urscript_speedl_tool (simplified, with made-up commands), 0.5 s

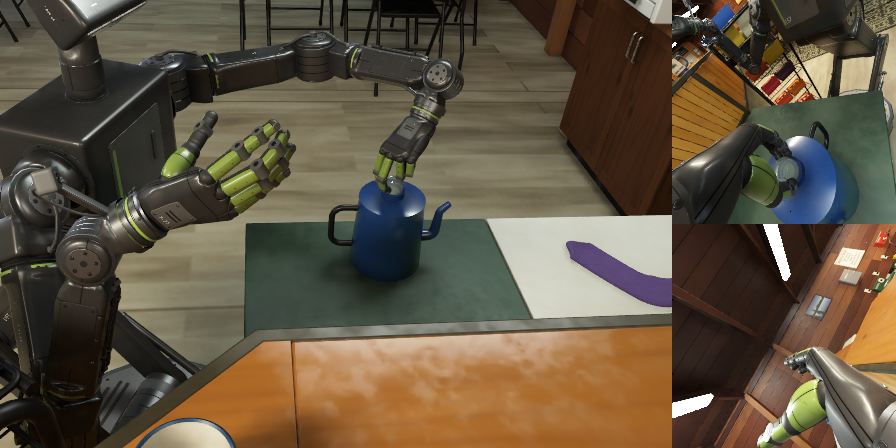R -88 348 619, 52 -47 72, 69 -27 -67, 96, tips 15 -12 123, 21 106 124, 4 106 125, -13 107 122, -28 104 102. L 155 704 1060, 0 100 0, 68 0 73, 30, tips 14 -25 124, 24 -69 125, 6 -72 125, -10 -42 56, -22 -42 51. Base. Camera 909, 3 61 79, 100 -6 0

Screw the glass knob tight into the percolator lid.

right: speedl(in_tool([0.000, 0.001, 0.000, 0.00, 0.00, 0.00]), a=5)
right: rq_move(0)
right: set_thumb([0.000, 0.000, 0.000])
right: set_index([0.000, 0.000, 0.000])
right: set_middle([0.000, 0.000, 0.000])
right: set_ring([0.000, 0.000, 0.000])
right: set_little([0.000, 0.000, 0.000])
left: speedl(in_tool([-0.002, 0.000, 0.004, 0.01, 0.01, 0.62]), a=5)
left: rq_move(214)
left: set_thumb([0.000, 0.000, 0.000])
left: set_index([0.000, 0.000, 0.000])
left: set_middle([0.000, 0.000, 0.000])
left: set_ring([0.000, 0.000, 0.000])
left: set_little([0.000, 0.000, 0.000])
set_base([0.000, 0.000, 0.000])
